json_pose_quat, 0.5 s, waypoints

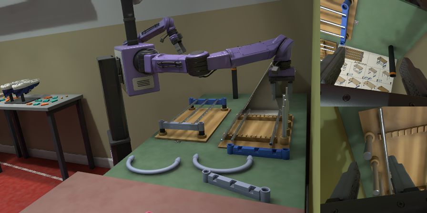R 542 -571 204, 1 2 -100, -74 67 1, 50. L 424 276 372, 32 -22 -92, 56 83 0, 94. Base. Camera -214 -1535 543, 23 94 -27, 96 -27 -12
{"right": {"position": [0.542, -0.571, 0.204], "rotation": [0.007, -0.404, 0.915, 0.008], "gripper": 0.050}, "left": {"position": [0.424, 0.276, 0.372], "rotation": [0.189, 0.289, 0.936, -0.058], "gripper": 0.094}, "base": [0.000, 0.000, 0.000]}

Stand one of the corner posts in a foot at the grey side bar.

{"right": {"position": [0.544, -0.585, 0.203], "rotation": [0.001, -0.404, 0.915, 0.001]}, "left": {"position": [0.424, 0.276, 0.371]}}
